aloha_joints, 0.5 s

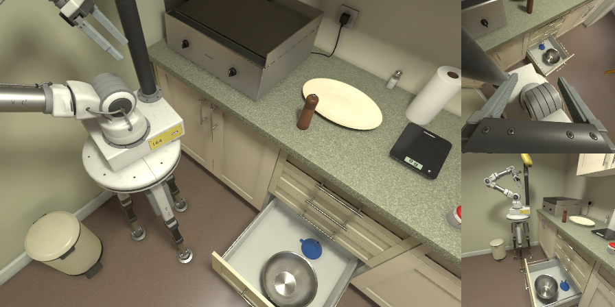R joints -88 -68 22 133 -9 92 -144, 7 66 1121, 42 41 -81, 84 -51 18, 80. Torso joints 370. Camera 657 -113 1560, -43 38 -82, 62 78 4
[-1.537, -1.194, 0.385, 2.328, -0.153, 1.612, -2.507, 1.00, 0.370]

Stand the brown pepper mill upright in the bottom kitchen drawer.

[-1.384, -0.964, 0.095, 2.468, -0.298, 1.170, -2.340, 1.00, 0.370]
